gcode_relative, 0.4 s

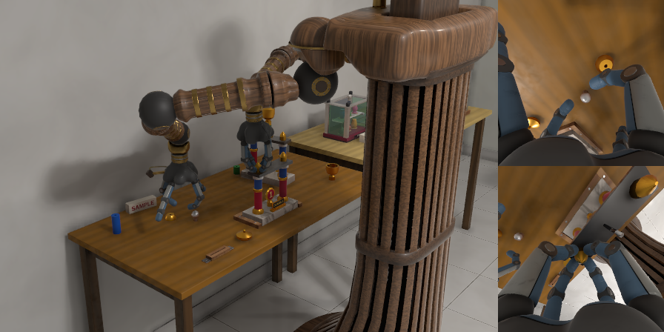R 444 76 934, -1 -9 -100, -100 10 0, 20, tips 0 -20 179, 21 -1 178, 1 20 178, -19 0 178. L 632 281 789, 0 0 -100, 97 24 0, 49, tips 0 34 165, 146 0 158, 0 -34 164, -145 0 159. Base. Camera -878 1619 1713, 62 -70 -36, -75 -66 -1

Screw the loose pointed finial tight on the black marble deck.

T1 G91 G1 X-0.2 Y-0.3 Z-0.2 A1.1 B-4.1 C-41.2 S5.9
T1 M100 (index) -0.5 1.0 -0.2
T1 M100 (middle) -1.1 0.9 1.2
T2 G91 G1 X0.0 Y0.0 Z0.0 A0.0 B0.0 C0.0 S48.8
